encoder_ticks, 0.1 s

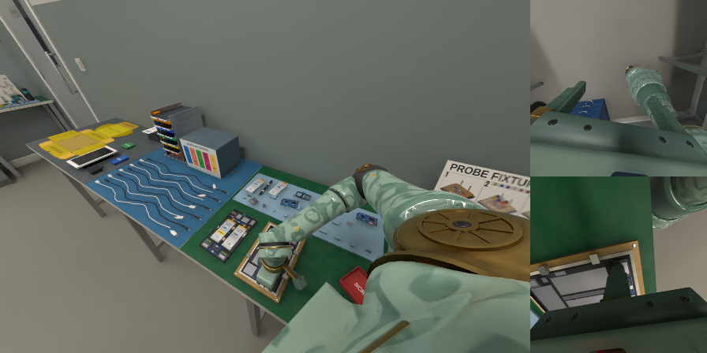R joints 57 54 -101 126 -157 87 -147, 263 -216 927, 0 0 -100, -38 93 0, 0. L joints 82 91 -79 130 128 -111 74, 297 399 1161, 0 0 -100, 0 -100 0, 110. Torso joints 480. Base. Camera 93 -52 1530, 62 -49 -62, -62 -79 0
2695,2667,903,3484,264,3035,374,0,2986,3088,1153,3523,3501,783,2896,110,480,0,0,2048

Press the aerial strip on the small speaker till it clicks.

2693,2668,901,3483,265,3031,374,0,2988,3087,1156,3524,3505,778,2899,110,479,0,0,2048
